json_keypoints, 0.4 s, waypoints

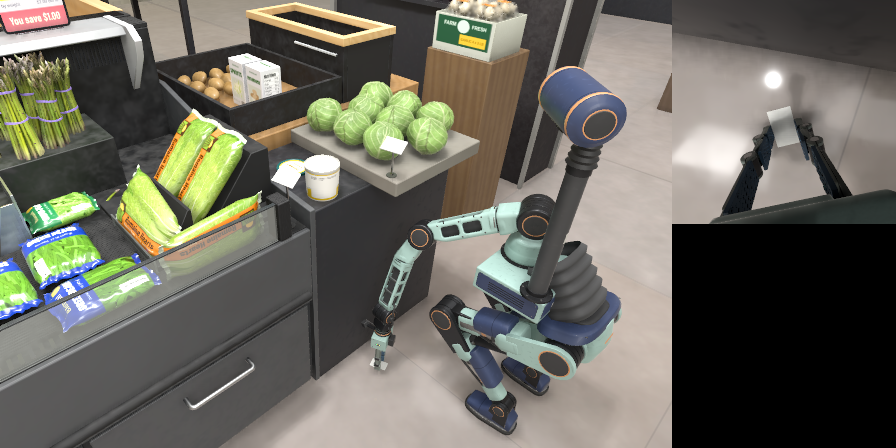R 366 261 22, 0 0 -100, 41 -91 0, 38. Camera -410 1216 1584, 60 -55 -58, -67 -74 0
{"arm": {"points": [365.8, 260.4, 141.8, 354.3, 287.0, 21.8, 378.2, 234.3, 21.8]}}

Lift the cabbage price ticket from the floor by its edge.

{"arm": {"points": [365.0, 260.1, 144.0, 353.8, 286.5, 23.9, 377.8, 233.8, 24.1]}}
